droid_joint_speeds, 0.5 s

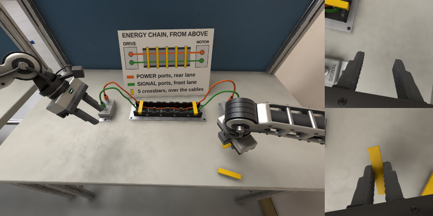R joints 57 53 -83 129 -129 104 146, 327 -244 52, 11 -33 -94, -95 -32 0, 15. L joints 67 70 -75 112 -75 69 -56, 389 218 134, -1 -50 -87, -100 2 0, 44. Torso joints 483. Base. Head 0 50. Camera 117 0 491, 64 0 -77, 0 -100 0

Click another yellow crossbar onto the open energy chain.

[0.41, -0.68, -0.21, -0.37, 0.05, -0.16, -0.81, 1.00, 0.00, 0.00, 0.00, 0.00, 0.00, 0.00, 0.00, 0.60, 0.000, 0.000, 0.000, 0.000, 0.00, 0.00]
